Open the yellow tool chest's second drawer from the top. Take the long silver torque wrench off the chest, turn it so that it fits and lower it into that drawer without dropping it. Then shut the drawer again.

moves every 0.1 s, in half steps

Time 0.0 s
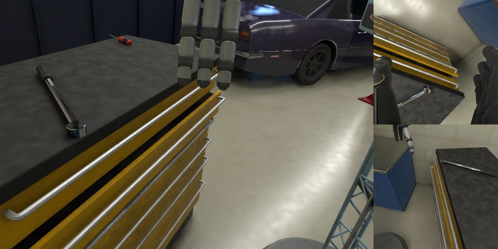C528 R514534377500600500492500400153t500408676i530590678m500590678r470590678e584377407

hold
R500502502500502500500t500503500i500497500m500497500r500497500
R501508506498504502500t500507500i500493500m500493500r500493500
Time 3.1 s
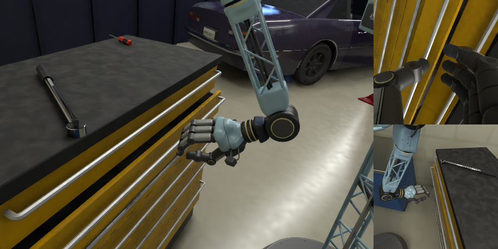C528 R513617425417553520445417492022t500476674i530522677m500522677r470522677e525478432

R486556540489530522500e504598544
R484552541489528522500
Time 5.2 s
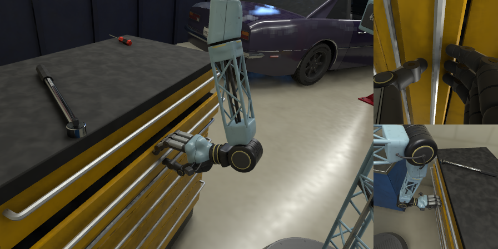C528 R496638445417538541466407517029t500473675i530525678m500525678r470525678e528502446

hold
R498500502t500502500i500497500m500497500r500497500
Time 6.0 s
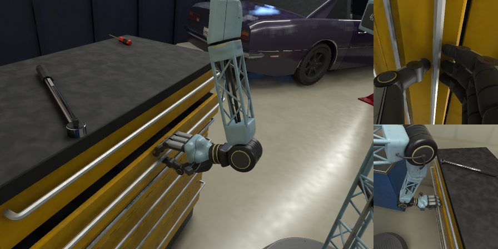C528 R495638445417538541466407517016t500479675i530518678m500518678r470518678e528502446

Rt500504500i500496500m500496500r500496500
Rt500504500i500496500m500496500r500496500
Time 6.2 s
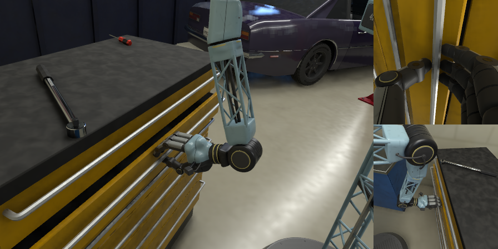C528 R495638445417538541466407517012t500481675i530516678m500516678r470516678e528502446

Rt500504500i500496500m500496500r500496500
Rt500504500i500495500m500500501r500501500
Rt500504501i500501500m500501500r500501500
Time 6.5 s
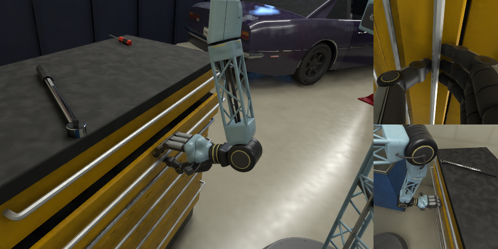C528 R495638445417538541466407517008t500484676i530514679m500515679r470516678e528502446

Rt500504499i500498499m500497499r500497499
Rt500514493i500492496m500491496r500490496
Rt500523487i500485493m500485494r500485494
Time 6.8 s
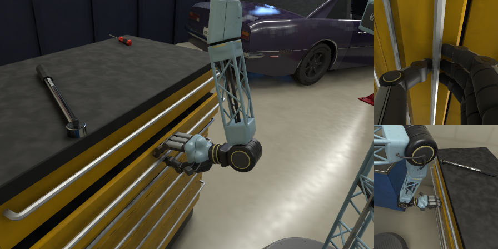C528 R495638445417538541466407517006t500486675i530514678m500514678r470515678e528502446

Rt500525486i500484493m500485494r500485494
R502496498i500488496
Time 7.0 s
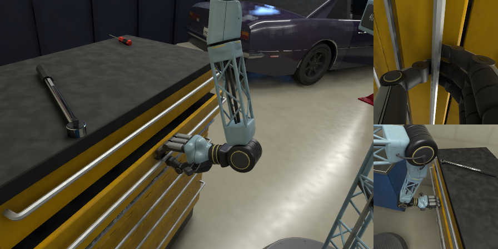C528 R495638445417538541466407517000t500489673i530508675m500508675r470508675e528503446

Ri500493498m500493498r500493498
Rt500522488
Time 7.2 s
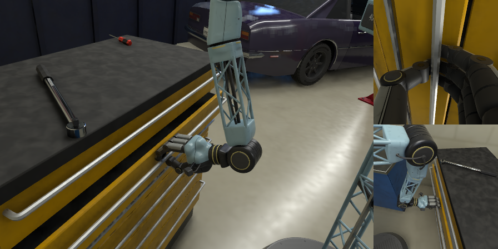C528 R495638445417537541467407517000t500490673i530504675m500505675r470505675e528503446

hold
R502494498500500500500t500523488
R506494497
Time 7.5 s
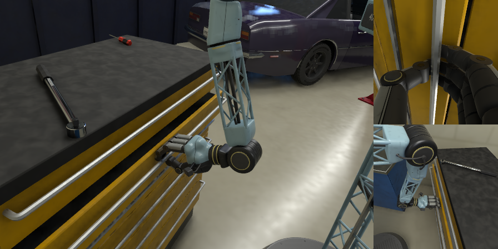C528 R495638445417537541467407517000t500490673i530505675m500505675r470505675e528503446

R511494494
R525494488
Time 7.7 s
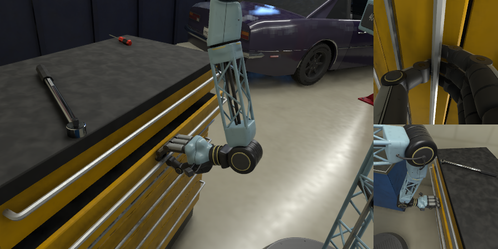C528 R496638445417537541467407516000t500491673i530505675m500505675r470505675e528503445

R538494480
R555492474
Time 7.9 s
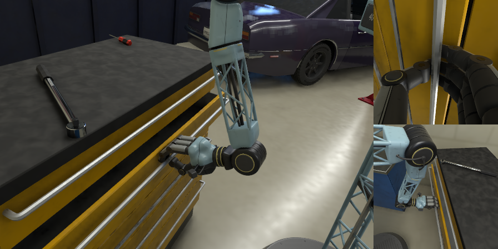C528 R499638443417537541467407516000t500491673i530505675m500505675r470505675e528504444

R568492466
R583494460e504526485
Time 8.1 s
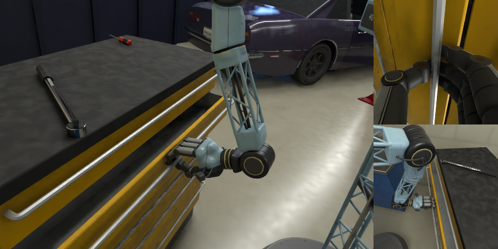C528 R505638440417537542467407517000t500491673i530504675m500505675r470505675e528506443

R592494454e506534483
R596494452e507538477
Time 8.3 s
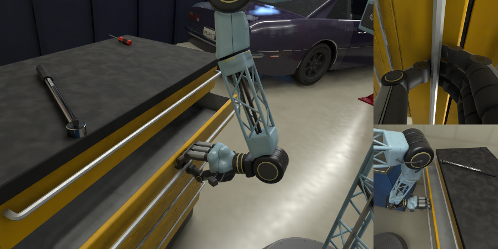C528 R515638436417537541467407517000t500491673i530504675m500504675r470505675e529510441

R598494451e508542473
R598494451e512548472
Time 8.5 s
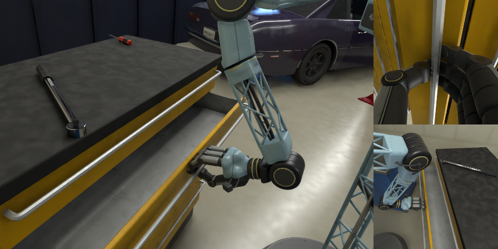C528 R524638431417537541467407517000t500491673i530504675m500504675r470505675e530515438

R598494451e510544446
R594494454t500523486i500495498m500496499r500496499e508530404
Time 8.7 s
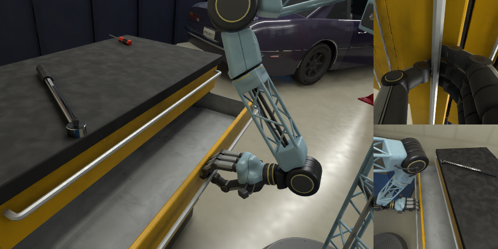C528 R534638426417537541467407517000t500491673i530504675m500504675r470505675e531520433

R588494455e510520371
R579494460t500521488i500493497m500493497r500493497e516516372
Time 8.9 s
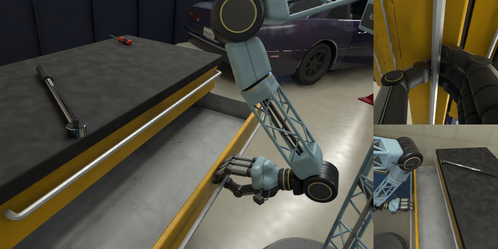C528 R541638423417537541467407517000t500491673i530504675m500504675r470504675e532523421

R566494466e517510392
R551494474e517506419
